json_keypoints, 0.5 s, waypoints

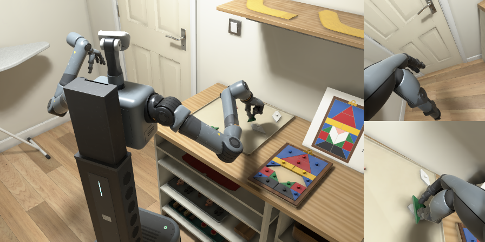R 519 -469 81, 1 0 -100, 77 -63 0, 2, tips 16 32 124, 24 57 125, 6 44 70, -13 41 62. L 451 426 228, 0 0 -100, -100 0 0, 96, tips 17 13 122, 29 -106 123, 6 -107 125, -18 -107 121. Base. Camera -999 -796 1105, 74 36 -57, 42 -91 -3
{"right": {"points": [518.7, -469.5, 200.5, 510.9, -462.4, 80.5, 528.0, -476.3, 80.5], "thumb": [16.3, 32.0, 123.7], "index": [24.4, 56.9, 125.2], "middle": [5.6, 44.2, 69.7], "ring": [-13.3, 41.1, 62.2]}, "left": {"points": [450.6, 426.1, 348.1, 392.6, 426.0, 228.2, 508.6, 426.0, 228.1], "thumb": [16.9, 12.6, 122.0], "index": [29.1, -106.0, 123.5], "middle": [5.6, -106.9, 124.6], "ring": [-18.0, -107.0, 121.0]}, "base": [0.0, 0.0, 0.000]}

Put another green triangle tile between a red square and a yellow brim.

{"right": {"points": [357.8, -570.9, 198.9, 354.8, -561.5, 78.9, 360.3, -580.7, 78.9], "thumb": [17.2, 36.5, 123.0], "index": [24.4, 52.8, 123.7], "middle": [5.6, 44.3, 69.6], "ring": [-13.2, 41.2, 62.2]}, "left": {"points": [450.6, 426.1, 348.0, 392.6, 426.1, 228.0, 508.6, 426.1, 228.0]}, "base": [0.0, -0.2, 0.000]}
